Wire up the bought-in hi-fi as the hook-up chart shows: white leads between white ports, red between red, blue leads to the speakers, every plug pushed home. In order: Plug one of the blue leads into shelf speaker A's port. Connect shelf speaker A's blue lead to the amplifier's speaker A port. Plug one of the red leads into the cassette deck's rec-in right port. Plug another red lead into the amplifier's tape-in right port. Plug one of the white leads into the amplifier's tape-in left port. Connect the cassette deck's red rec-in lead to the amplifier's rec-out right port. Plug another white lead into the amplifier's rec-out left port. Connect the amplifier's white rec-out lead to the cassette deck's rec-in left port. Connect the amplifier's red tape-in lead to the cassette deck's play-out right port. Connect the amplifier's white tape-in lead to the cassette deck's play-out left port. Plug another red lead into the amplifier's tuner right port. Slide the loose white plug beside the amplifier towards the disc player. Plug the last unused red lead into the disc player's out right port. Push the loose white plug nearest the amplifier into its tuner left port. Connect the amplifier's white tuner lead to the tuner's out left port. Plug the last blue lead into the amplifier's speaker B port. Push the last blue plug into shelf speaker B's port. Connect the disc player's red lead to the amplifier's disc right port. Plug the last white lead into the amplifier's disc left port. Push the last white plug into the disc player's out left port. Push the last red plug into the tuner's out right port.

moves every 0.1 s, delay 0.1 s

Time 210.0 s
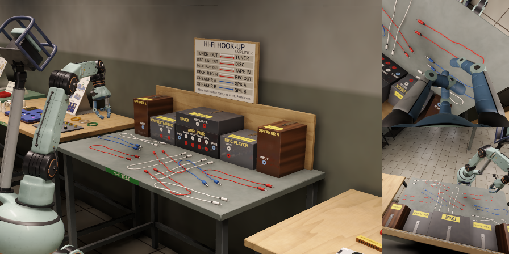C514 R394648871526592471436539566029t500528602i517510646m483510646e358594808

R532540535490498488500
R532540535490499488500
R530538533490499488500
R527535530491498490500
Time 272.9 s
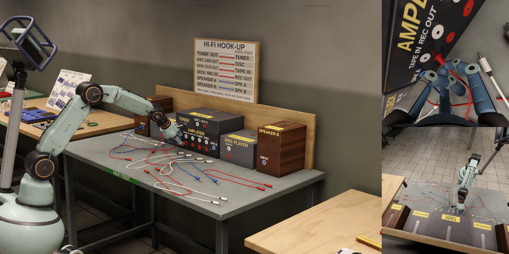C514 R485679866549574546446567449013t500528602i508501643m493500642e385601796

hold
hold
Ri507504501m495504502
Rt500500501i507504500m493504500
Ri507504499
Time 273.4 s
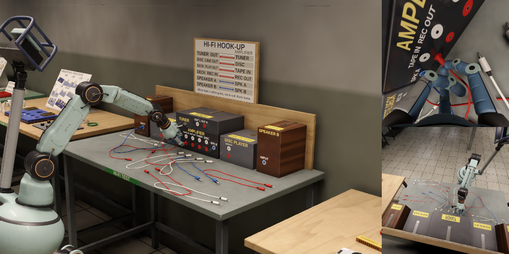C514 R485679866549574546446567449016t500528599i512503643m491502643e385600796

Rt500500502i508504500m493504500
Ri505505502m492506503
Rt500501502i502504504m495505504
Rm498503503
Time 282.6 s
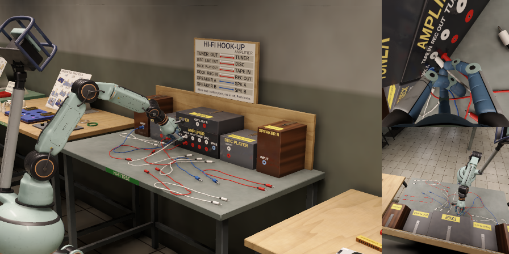C514 R484672864552571548448571452014t500528599i508500641m491501641e381597794

R506496505
R508496507
R509497507
R510496509
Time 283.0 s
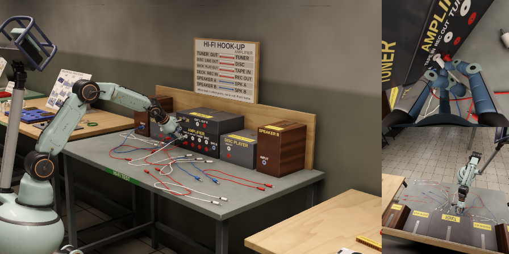C514 R486670866552571548448571452015t500528599i508503641m491503641e383599795

R510497509t500500502i486494491m514494492
R508498507t500499500i486492491
R506499505i486491491m514492492
R502502502t500500499
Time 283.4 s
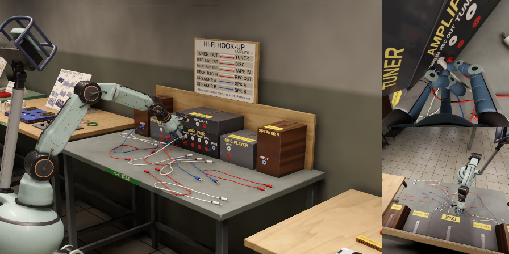C514 R487669867552571548448570452017t500527600i508508642m491508642e384600796

R499504499
R497505497i486492491m514493492
R496504496
R497502497
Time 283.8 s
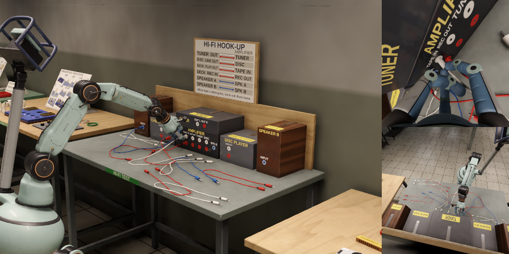C514 R486671866552571548448571452014t500528599i508501641m491502641e382598795

R498501498
hold
hold
Ri506504502m495504501
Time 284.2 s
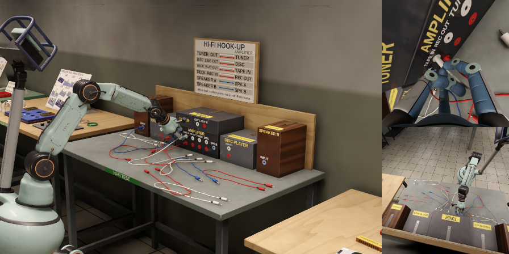C514 R486671866552570548448571452014t500528600i508499640m491500641e382598795

Ri507504499m493504499
Rm493504499
Ri508505501m492505500
Rt500500501i507506505m495506504
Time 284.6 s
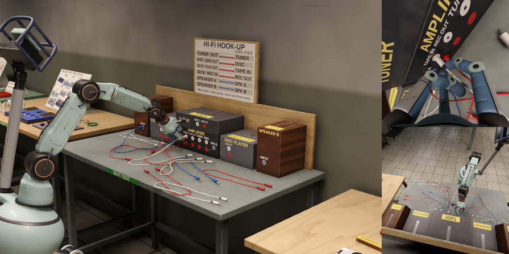C514 R485671865552570548448571452022t500528599i514503640m485504640e382598794

Ri501505504m500504504
Rt500500502i498503503m503502503
Ri498502503m502501503
Rt500500502
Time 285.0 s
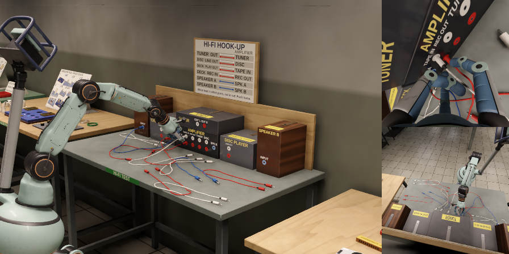C514 R485671865552571548448571452027t500528601i517509644m484508644e382598794

hold
hold
R497496497
R492491494500499500500
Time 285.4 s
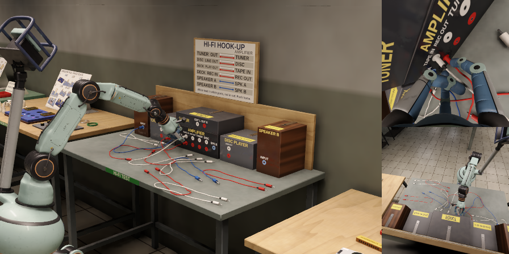C514 R485671865552571548448571452028t500528602i517510647m483509646e381597794

R484485487500498500500
R476483481500495500500
R464493477500488500500
R455506477499481500500
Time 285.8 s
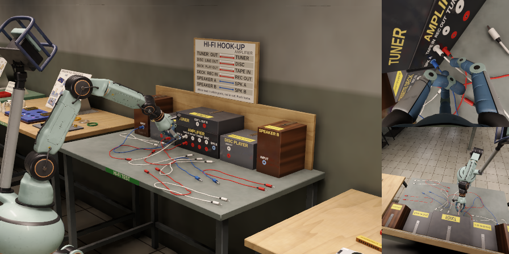C514 R474666858548570553453571448028t500528603i517510647m483509646e372590788

R452512476499478500500
R451514476500477501500
R458516480500479501500
R467517485500483501500
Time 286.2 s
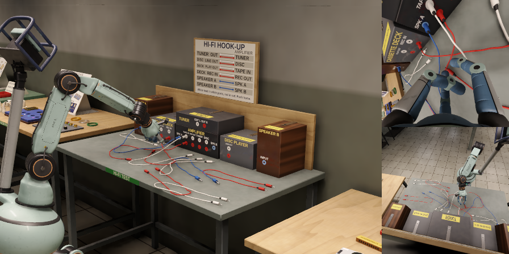C514 R453671848530570565472571435028t500528602i517510647m483509646e363585782

R479514490500489501500
R487509494500493501500
R494505497
R498502499
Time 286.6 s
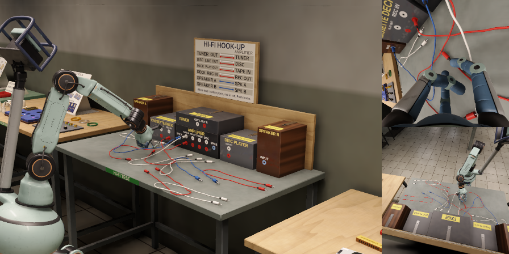C514 R447675845522570568479571433028t500528602i517510647m483509646e363585781

hold
hold
R501503504
R502507508
R504513515
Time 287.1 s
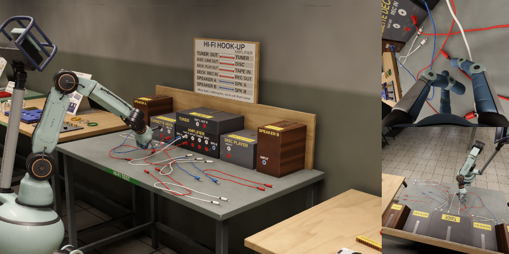C514 R447676846521571568479571433028t500528603i517510647m483509646e364586782

R504516519
R504517515
R502516509
R501513504
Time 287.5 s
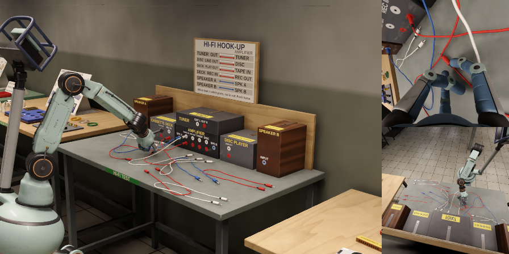C514 R448683853521571567479571432028t500528602i517510647m483509646e370589785

R500509501
R500506500m500502501
Ri501506502m499505503
Ri501510503m499509504
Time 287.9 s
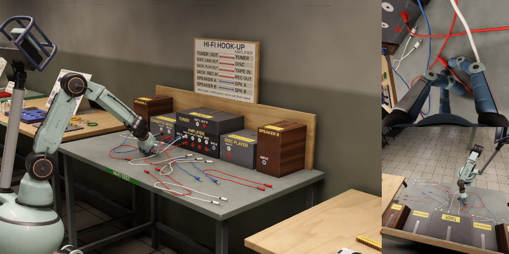C514 R448686853521571568479571433025t500528603i516506645m484506645e371589785

Ri501514503m499513504
Ri489503500m511503500
R501505501499501500500i483495492m517495492
Ri485495492m515495492
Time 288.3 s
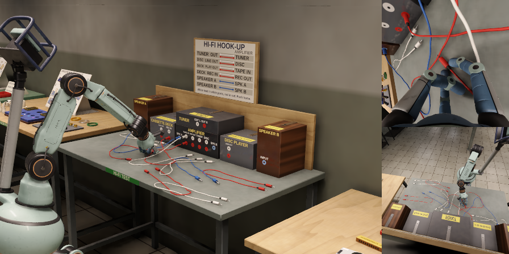C514 R449686853521570568479571433021t500528602i513506646m488506646e371589785

R500503501i494499496m507499496
Ri495502498m507502497
Rm508501497
Ri495502499
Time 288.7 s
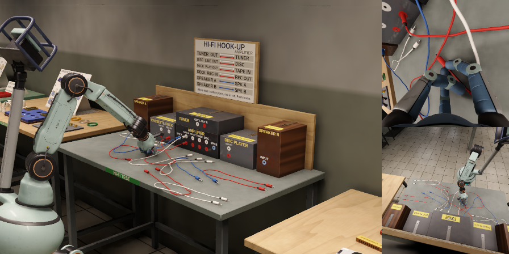C514 R449687853522571567478570432015t500528603i510503643m492503643e371589786

Rt500500498i496502499
hold
hold
hold
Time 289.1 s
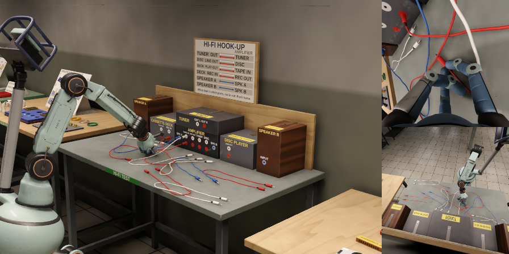C514 R449687853522571567478570432015t500528601i510503643m492503644e371589786

R500496500
R500492500
R500490500t500500501
R500490500i491498495m509498495
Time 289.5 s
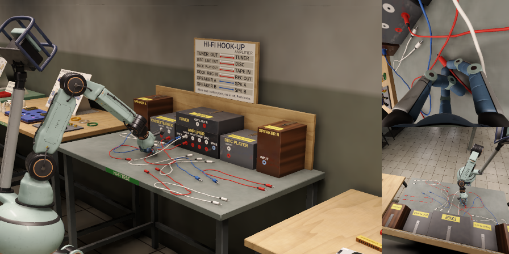C514 R449684853522571567478570432016t500528601i511505644m493504644e370588785

R500494500t500500502i489497494m511497494
Ri488496493m512497493
Rt500500498i487496493m513497492
Rm513497492
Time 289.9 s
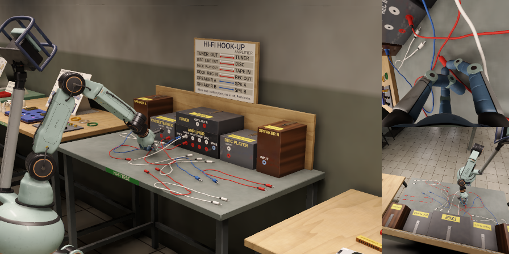C514 R449682853522571567478570432015t500528602i510504644m494503643e369588785

Ri489496497m510495494
Ri485494491m514493490
hold
Rt500500501
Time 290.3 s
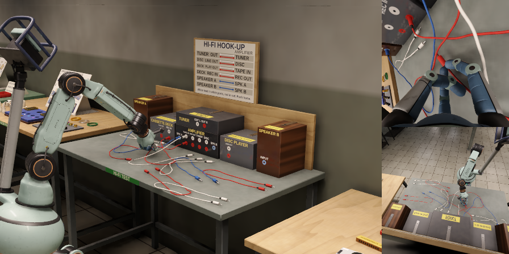C514 R449682853522571567478570432014t500528600i509501643m493499642e369588785

Ri487498492m514498492
Rt500500502m514500492
hold
hold
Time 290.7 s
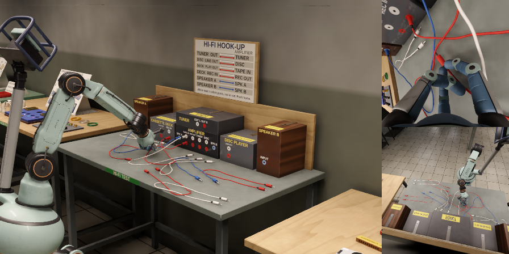C514 R449682853522571567478570432014t500528602i510501643m493499642e369588785

hold
hold
R499497494
R497492489
R495482485
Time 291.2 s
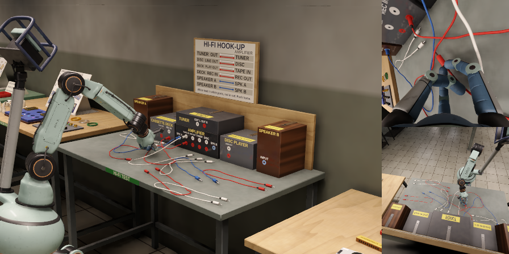C514 R448681851522571567478571433014t500528602i510501643m493499642e367587784

R498474484500501500500
R516474489500508500500
R536480497500515500500
R548489502500520501500
